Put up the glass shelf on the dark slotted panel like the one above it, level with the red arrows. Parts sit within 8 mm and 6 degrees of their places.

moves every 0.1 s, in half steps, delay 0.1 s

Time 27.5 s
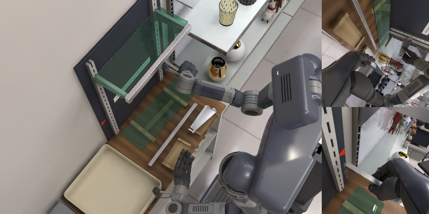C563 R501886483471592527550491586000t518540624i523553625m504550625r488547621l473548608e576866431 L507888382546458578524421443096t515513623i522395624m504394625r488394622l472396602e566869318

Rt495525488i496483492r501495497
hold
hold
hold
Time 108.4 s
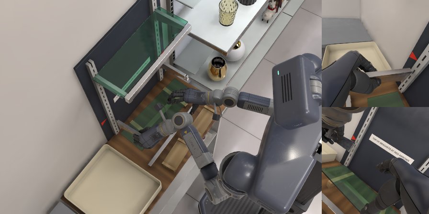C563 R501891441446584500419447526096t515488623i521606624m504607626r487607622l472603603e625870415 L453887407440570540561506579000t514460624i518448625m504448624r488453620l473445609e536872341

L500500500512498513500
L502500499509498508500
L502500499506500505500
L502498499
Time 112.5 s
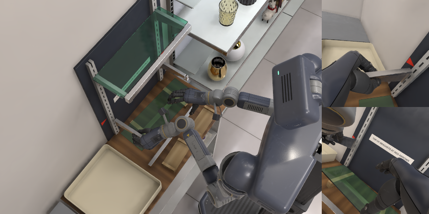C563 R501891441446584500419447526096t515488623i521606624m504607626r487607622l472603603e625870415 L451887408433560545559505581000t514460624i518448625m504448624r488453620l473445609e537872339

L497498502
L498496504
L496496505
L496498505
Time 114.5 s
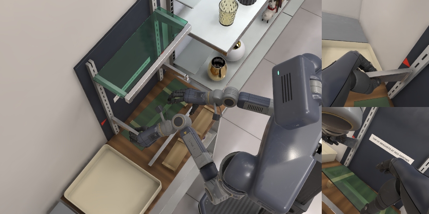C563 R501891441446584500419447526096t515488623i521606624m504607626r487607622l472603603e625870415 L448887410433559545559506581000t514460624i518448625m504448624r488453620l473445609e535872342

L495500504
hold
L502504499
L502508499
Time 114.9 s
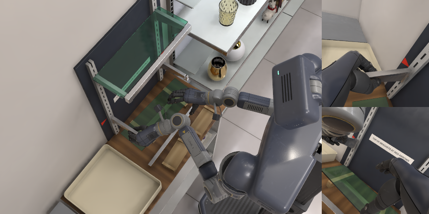C563 R501891441446584500419447526096t515488623i521606624m504607626r487607622l472603603e625870415 L447888411433559545559506581000t514460624i518448625m504448624r488453620l473445609e534872343

L502510499
R500500497 L500510500
hold
hold
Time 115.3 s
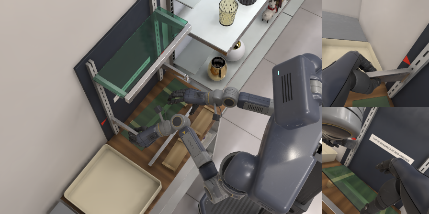C563 R501891441446584500419447526096t515488623i521606624m504607626r487607622l472603603e625870415 L447890411433559545559506581000t514460624i518448625m504448624r488453620l473445609e534872343

R502498499
hold
hold
hold
hold
hold
L500500497
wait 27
Rm500495500r500497500l500496502
Rm500489501r500489502l498492504
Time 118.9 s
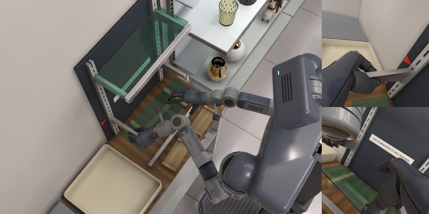C563 R501891441446584500419447526096t515488623i521606624m504605626r487606622l472602604e625870415 L447890411433559545559506581000t514460624i518448625m504448624r488453620l473445609e534872343

Rm499489501r498489502l497491504
Rm498493502r496489502l498491504
Rm499489500r496489501l498490503
Rm501489500r498489501l499490503
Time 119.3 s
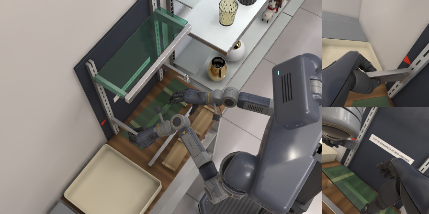C563 R501891441446584500419447526096t515488623i521606624m502592627r483591624l470587610e625870415 L447890411433559545559506581000t514460624i518448625m504448624r488453620l473445609e534872343

Rm502489499r500489500l499490502
Rm501490499r502490500l499490501
Rm501490498r502490499l500490501
Rm500490498r502490499l501490500
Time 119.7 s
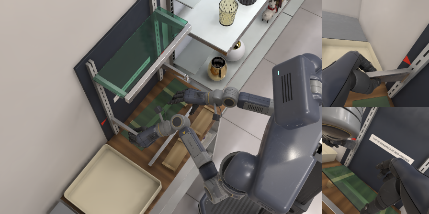C563 R501891441446584500419447526089t515488623i521606624m504578626r485577624l469573612e625870415 L447890411433559545559506581000t514460624i518448625m504448624r488453620l473445609e534872343

Rm500490497r501490498l502491500
Rm500490497r501490498l503491499
Rm500491497r501490497l503492499 Lt505496497i500499499m500494502r500494500l500493500
Rm500491496r501490497l503492498 Lt510516501i499494500m500490503
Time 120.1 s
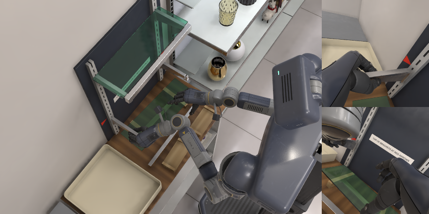C563 R501891441446584500419447526083t515488623i521606624m504565622r486564621l472561612e625870415 L447890411433559545559506581000t515460623i518448625m504447624r488452620l473444609e534872343

Rm500491496r501491497l503492498 Lt509526503m500490503r500493501l500493500
Rm501491495r501491496l503492498 L502498499t507532503i499496501m500495502r500494502l499493501
Rm501492495r502491496l503492497 Lt507531500i502499501m500502500
Rm500492495r502491495l503492497 Lt507527496m500504498
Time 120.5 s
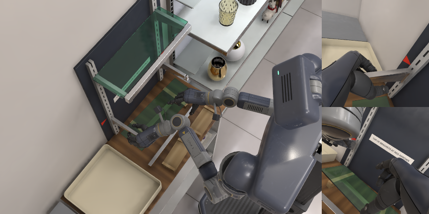C563 R501891441446584500419447526077t516487623i521606624m505554616r488552617l476551609e625870415 L447890411433559545559506581038t526493626i517442625m504439627r488444622l472434609e534872343

Rm500492494r501492495l503493497 Lt508523495i502501500m500504498r500499500
Rm500493494r501492495l503493496 Lt507519494i502501500
Rm500493494r501492494l503493496 Lt506517493
Rm500493494r501493494l503493496 Lt510513492
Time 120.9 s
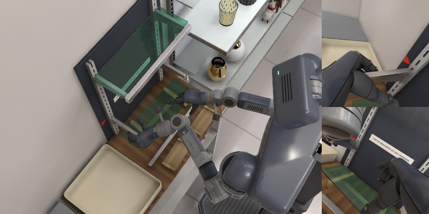C563 R501891441446584500419447526072t516487623i521606624m505544608r489541610l479541604e625870415 L447890411433559545559506581062t536520619i520443625m504443625r488443622l472433610e534872343

Rm500494493r501493494l503494495 Lt512508493
Rm500494493r501493494 Lt512504494
Rm500494493r501494493l502497497 Lt510501496
R502500499501498502500m500494491r501493492l503498497 Lt508500498
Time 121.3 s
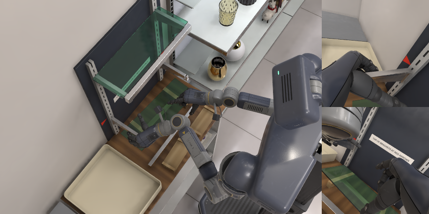C563 R501891441446584500419447526068t516488623i521606624m505536599r491533602l480535599e625870415 L447890411433559545559506581070t550528612i521443625m504443625r488443622l472433610e534872343

R502500499503498500500m501494491r501493491l503498497 L500498497t506500498
R502500499506496498500m501495491r501494491l502499497 L498498494t508500496
R500498497512492499500m500497492r501495492l502499497 L497496490t509501495
R500500497516488498500m500499494r500497494l502499497 L496490488
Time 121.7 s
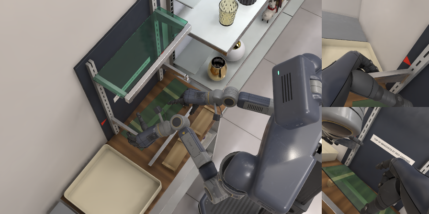C563 R501891441446584502418447520065t516488623i521606624m506529588r492526592l481531594e625870415 L446890410433559545559506581069t561527608i521443625m504443625r488443622l472433610e534872342

R502502496518486497500m500500495r500498495l503499497 L498478487t505500498
R502500496519486496500m500501496r500499496l503500497 L499466486500502500500t507500497
R502500499520486497500m500501496r500500496l503500497 L500450487493506498500t509499496
R500502497520486497500m500501496r500500496l502500497 L501440492485512494500t510500493
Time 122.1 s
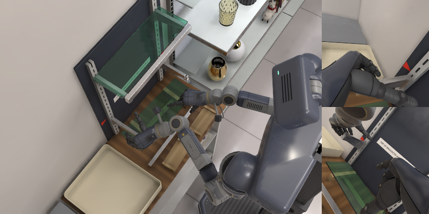C563 R501892441448585509415447503065t516488623i521606624m506530581r492525587l482530590e624871417 L446882408434561545561507579064t570522606i521443625m504443625r488443622l472433610e535872341

R502504496519486496500m500501496r500500496l502500497 L501436502477522490500t510502491
R500502497519484496500m500501497r500500496l503500497 L501440512468528484500t509502492
R502500499519484496500m500502497r500501496l503500497 L503448528460534483500
R502502499518486497500m500502497r500501496l503500496 L506454541456538481500t506499496
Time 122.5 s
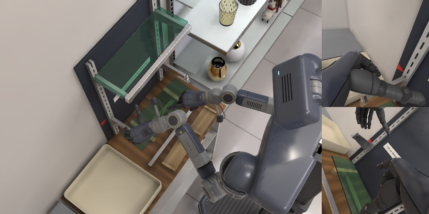C563 R501893441449585515414451485066t516488623i521606624m506531577r492525582l482529586e622871417 L446870410451577540577516562065t582523597i521443625m504443625r488443622l472433610e530870347

R500506497519486498500m500502497r499501496 L511462552454540479500t509498493
R500510497520486497500m500502497r499501496l502500496 L513474558456542481500t510498491
R502518496521484494500m500502497r499501497l502500496 L515498564462546483500t510500489
R501526494522484493500m500502497r500501497l502500496 L519524568470548487500t509500490
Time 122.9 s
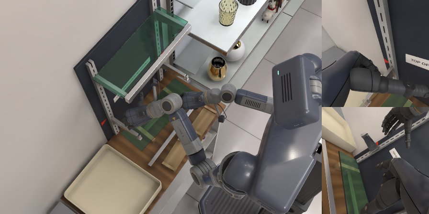C563 R501895441450583522415457468067t516488623i521606624m506534573r492526576l482529582e621871417 L450866423474593524594519528060t593518588i521443625m504443625r488443622l472433610e521864358

R501532494522486493500m500502497r500501497l502500496 L523554573480552493500t508498491
R501536494522484493500m500502497r500502497l502500496 L524576575488556497500t508499489
R501536494521484494500r499502497l502500496 L527588575490556497500t508501487
R500536493521486494500m500501499r499502497l502500496 L527590575490556497500t507499488
